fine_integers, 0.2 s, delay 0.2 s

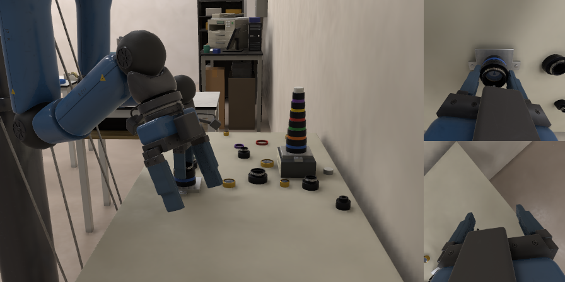R 395 -398 207, 36 -21 -91, -50 -87 0, 94. L 311 93 51, 0 0 -100, 18 98 0, 59. Base. Camera 468 -1015 480, -7 95 -30, 100 7 -1
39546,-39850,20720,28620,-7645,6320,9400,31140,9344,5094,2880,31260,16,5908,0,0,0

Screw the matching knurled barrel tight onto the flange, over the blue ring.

39538,-39859,20720,28622,-7647,6324,9400,31152,9347,5172,4241,31106,15,7408,10,-8,1
